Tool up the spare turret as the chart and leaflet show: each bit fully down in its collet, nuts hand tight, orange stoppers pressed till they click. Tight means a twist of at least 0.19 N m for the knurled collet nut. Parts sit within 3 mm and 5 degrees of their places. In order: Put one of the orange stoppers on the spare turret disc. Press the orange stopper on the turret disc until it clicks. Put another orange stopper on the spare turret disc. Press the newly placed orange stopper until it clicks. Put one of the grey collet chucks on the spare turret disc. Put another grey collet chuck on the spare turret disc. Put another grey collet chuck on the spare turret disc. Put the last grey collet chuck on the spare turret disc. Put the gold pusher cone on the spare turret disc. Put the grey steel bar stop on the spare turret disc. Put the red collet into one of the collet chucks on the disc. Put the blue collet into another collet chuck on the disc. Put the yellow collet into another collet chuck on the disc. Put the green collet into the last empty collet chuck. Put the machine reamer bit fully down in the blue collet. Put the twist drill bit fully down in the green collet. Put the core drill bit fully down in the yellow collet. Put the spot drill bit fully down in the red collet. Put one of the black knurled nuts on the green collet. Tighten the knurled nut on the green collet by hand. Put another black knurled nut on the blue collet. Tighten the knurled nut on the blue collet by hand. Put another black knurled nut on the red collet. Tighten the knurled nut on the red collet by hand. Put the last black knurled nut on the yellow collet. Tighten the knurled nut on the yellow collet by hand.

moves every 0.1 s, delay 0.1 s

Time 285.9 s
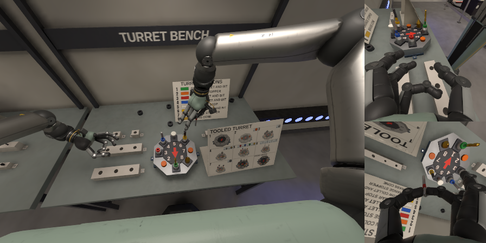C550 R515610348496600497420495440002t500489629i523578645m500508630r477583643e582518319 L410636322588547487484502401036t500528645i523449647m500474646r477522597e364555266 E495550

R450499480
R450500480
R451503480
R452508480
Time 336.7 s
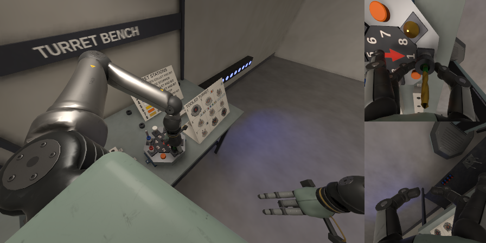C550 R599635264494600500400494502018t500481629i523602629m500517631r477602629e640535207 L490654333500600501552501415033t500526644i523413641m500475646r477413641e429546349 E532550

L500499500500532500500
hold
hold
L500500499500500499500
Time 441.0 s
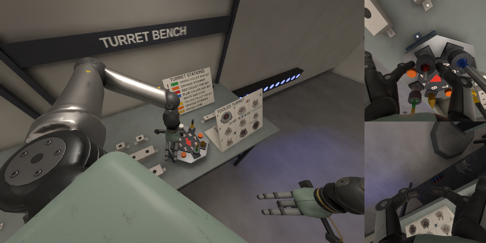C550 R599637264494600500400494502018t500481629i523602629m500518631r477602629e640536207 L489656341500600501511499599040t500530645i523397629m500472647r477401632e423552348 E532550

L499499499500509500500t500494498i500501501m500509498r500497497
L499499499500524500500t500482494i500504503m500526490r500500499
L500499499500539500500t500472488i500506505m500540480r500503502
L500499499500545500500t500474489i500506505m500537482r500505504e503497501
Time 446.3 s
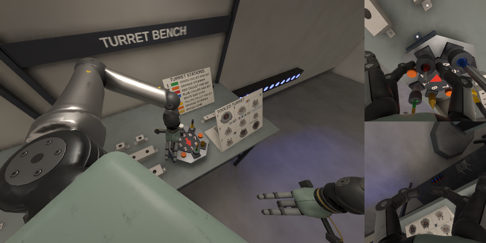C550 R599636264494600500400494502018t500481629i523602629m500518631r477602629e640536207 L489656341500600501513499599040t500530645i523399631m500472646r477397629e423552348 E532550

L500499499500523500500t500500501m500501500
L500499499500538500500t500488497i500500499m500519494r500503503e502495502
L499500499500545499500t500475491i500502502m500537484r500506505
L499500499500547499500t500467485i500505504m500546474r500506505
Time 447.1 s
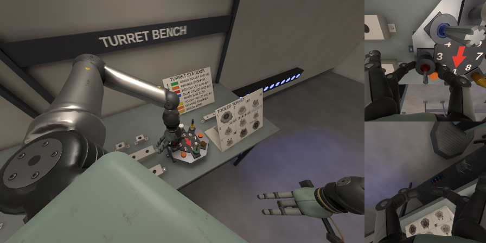C550 R599636264494600500400494502018t500481629i523602629m500518631r477602629e640536207 L489655341501600500597499523034t500527644i523409638m500475646r477407637e424549348 E532550

L500499499501547499500i500507504m500537483
L499499500500547499500t500475491i500507504r500505503
L499499500500547500500i500507504m500536484r500505503e503494501
L500499500500544500500
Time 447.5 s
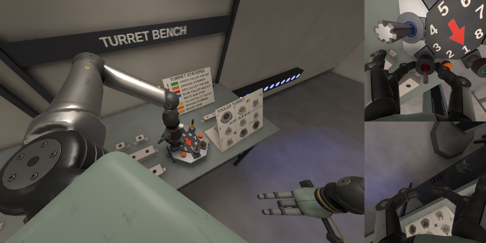C550 R599636264494600500400494502018t500481629i523602629m500517631r477602629e640536207 L489655341501600500589499455035t500527644i523418643m500475646r477414641e425547348 E532550

L500499499500528500500t500475491i500504502m500535484r500504502
hold
Lt500476491m500535485r500503501
Li500501500r500503501
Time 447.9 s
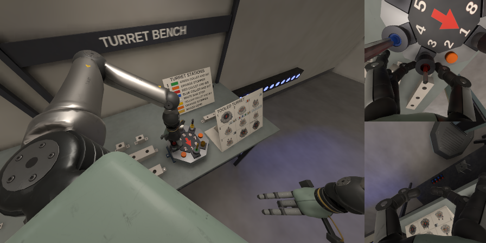C550 R599636264494600500400494502018t500481629i523602629m500517631r477602629e640536207 L489655341501600500576500435035t500527644i523422645m500475646r477419644e425547348 E532550

Lt500481494m500527490
Lt500494499m500510498r500499500
L500499499500499500500t500501500i500499500m500501500r500498499
L500499499500496500500m500500499
L500500499500491500500t500501500m500500499
L499500499500477500500
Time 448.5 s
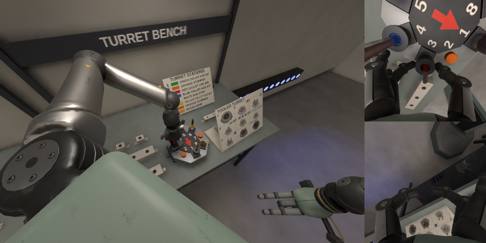C550 R599636264494600500400494502018t500481629i523602629m500518631r477602629e640536207 L489655341500600500578500438039t500529645i523421645m500472646r477418643e425547348 E532550

L499500499500462499500t500503500m500498500
L499499499500455499500e498503499
L499499499500453500500
L500499499500454500500i500494497r500495498
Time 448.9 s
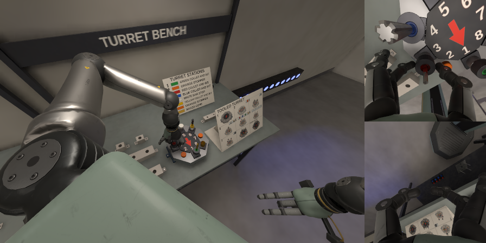C550 R599636264494600500400494502018t500481629i523602629m500517631r477602629e640536207 L488656341501600500598499481042t500531645i523421645m500471646r477418643e424548348 E532550

L500500499500453500500i500487492m500499500r500489493
L500500499500454500500i500486492r500487491e502502501
L499499499500454500500i500487491r500488492
L499499499500454500500i500488491m500499500r500491493
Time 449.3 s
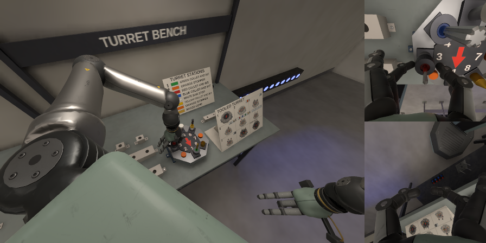C550 R599636264494600500400494502018t500481629i523602629m500517631r477602629e640536207 L489656341501600501583499556044t500532645i523408638m500470646r477407636e423550348 E532550

L499500499500453500500r500494495
L500499500501453500500i500494495r500496497e502503501
L500499499500456500500r500497498
L500499499500473500500
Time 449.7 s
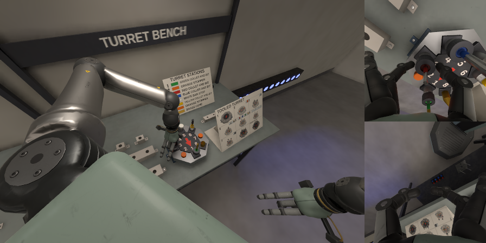C550 R599636264494600500400494502018t500481629i523602629m500517631r477602629e640536207 L489656341501600501534499594045t500532645i523399631m500470646r477399630e423552347 E532550

hold
hold
L499499499500500500500
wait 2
L500499499500501500500t500499500m500501500
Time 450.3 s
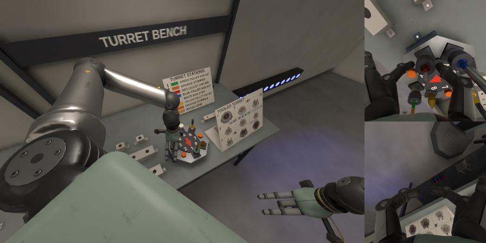C550 R599636264494600500400494502018t500481629i523602629m500517631r477602629e640536207 L489655341500600501511499599045t500532645i523398629m500470646r477398630e423552347 E532550

L500499499500502500500t500495500m500504500
L500500499500504500500
L499500499500508500500t500495500m500504500
L499499499500523500500t500501500m500504501
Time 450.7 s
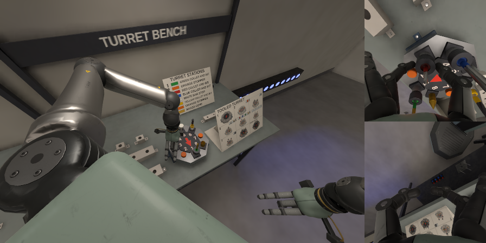C550 R599636264494600500400494502018t500481629i523602629m500517631r477602629e640536207 L489656341500600501516499599039t500529645i523398629m500472646r477398630e423552347 E532550

L499499499500538500500t500494498i500501501m500509498e502495501
L499500499500546500500t500480493i500505504m500528489r500503502
L500499499500547500500t500468487i500506505m500543477r500506505
L500499499500547500500t500468486i500506505m500543476r500508506
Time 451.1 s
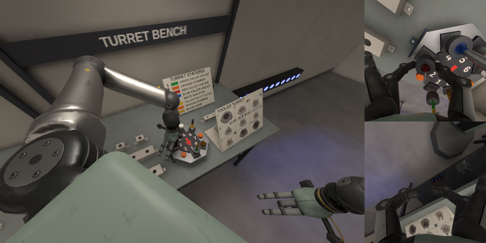C550 R599636264494600500400494502018t500481629i523602629m500517631r477602629e640536207 L488655341501600501559499581036t500528644i523399631m500475646r477399631e423550348 E532550

L500499499500547500500t500469487i500506505m500543478r500506504e503494501
L499498499500547500500t500471488i500506505m500541479r500504503
L499498499500547500500t500472489i500507505m500540480
L500499499500546500500t500473489i500506504m500539481r500499499
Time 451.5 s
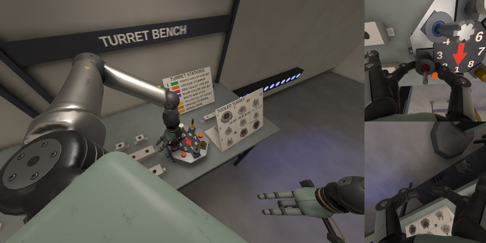C550 R599635264494600500400494502018t500481629i523602629m500517631r477602629e640536207 L489655341501600500597499523034t500527644i523406637m500475646r477412640e424548348 E532550

L500499499500547499500t500474490i500503502m500538482e503493501
L500498499500547499500i500503502
L500498499500544500500i500503502r500503502
L500498499500528500500m500537483r500505503
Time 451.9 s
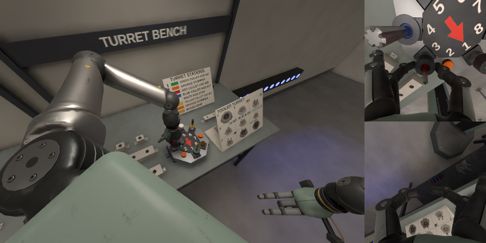C550 R599636264494600500400494502018t500481629i523602629m500518631r477602629e640536207 L489656341501600500589499455034t500527644i523412640m500475646r477411640e425547348 E532550

L500498499500510500500r500504502
hold
Lt500475491r500502501
Lr500503502
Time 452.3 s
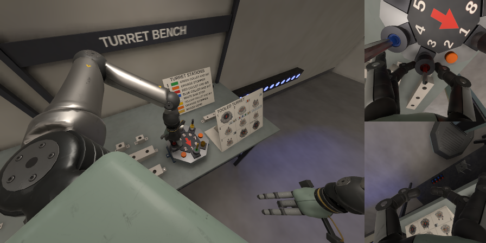C550 R599636264494600500400494502018t500481629i523602629m500517631r477602629e640536207 L489656341500600500575500434034t500527644i523414642m500474646r477416642e425547348 E532550

hold
hold
Lm500536484r500500499
L500497499
Lt500476491r500500499
